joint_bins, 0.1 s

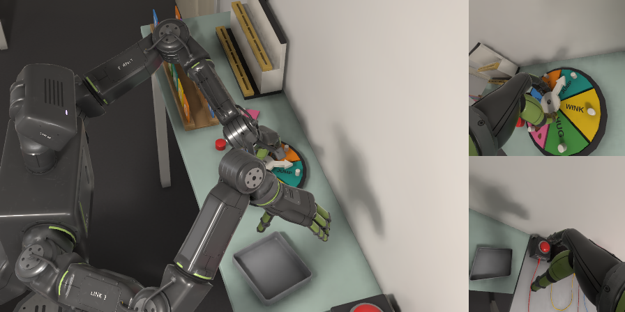R joints 114 37 -67 80 -103 103 -141, 535 -217 322, 0 0 -100, 100 0 0, 96, tips 15 -12 123, 21 106 124, 4 106 125, -13 107 122, -28 104 102. L joints 114 27 -115 97 77 -91 118, 535 177 52, -1 0 -100, -62 -78 0, 46, tips 15 -16 125, 24 -77 125, 6 -77 125, -10 -41 62, -21 -39 56. Torso joints 254. Camera 340 -1017 1478, 6 65 -76, 100 -7 2

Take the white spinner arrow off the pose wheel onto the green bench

127 128 128 129 128 128 128 255 128 128 128 128 128 128 128 128 128 128 128 128 128 128 128 132 127 131 133 130 128 123 81 128 128 128 128 128 128 128 128 128 128 128 127 127 128 127 129
